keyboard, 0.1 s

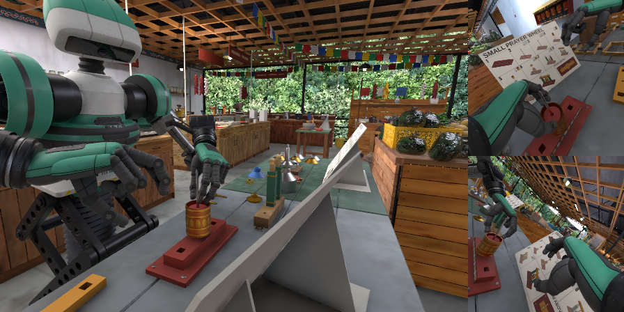R -138 139 345, 53 81 26, 73 -59 34, 56, tips 15 12 124, 24 82 125, 6 83 125, -10 40 66, -21 39 60. L -80 201 544, -18 92 -34, -56 18 81, 40, tips 14 -17 125, 24 -73 126, 6 -72 125, -10 -43 56, -22 -42 51. Base. Camera 336, 0 19 98, 100 -1 0

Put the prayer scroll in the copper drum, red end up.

L> z12 thumb 0 3 0 index 0 -4 0 middle 0 -4 0 ring 0 1 3 little 0 2 3
